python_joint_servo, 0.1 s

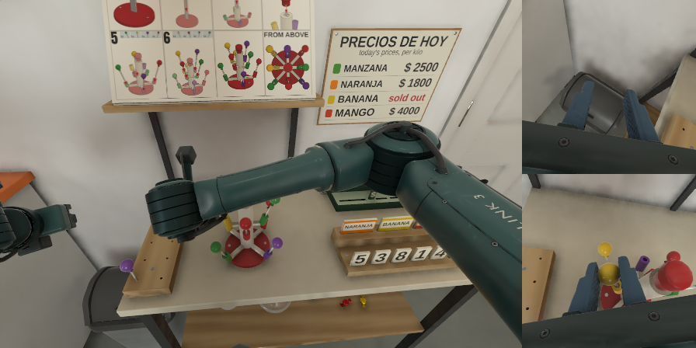R joints 93 1 -97 102 -136 98 81, 483 67 167, 76 -8 -65, 19 -92 33, 24. L joints 104 83 -116 127 -146 65 83, 475 405 138, 70 29 -65, 38 -92 0, 37. Torso joints 370. Base. Head -5 35. Camera 117 -7 495, 81 -7 -58, -8 -100 0
right.servo_j([1.626, 0.011, -1.693, 1.772, -2.371, 1.704, 1.407])
right.gripper.move(0.024)
left.servo_j([1.823, 1.456, -2.033, 2.223, -2.553, 1.142, 1.447])
left.gripper.move(0.037)
torso.move(0.370)
base.move(0.000, 0.000, 0.000)
head.move(-0.083, 0.614)

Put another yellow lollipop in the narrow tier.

right.gripper.move(0.037)
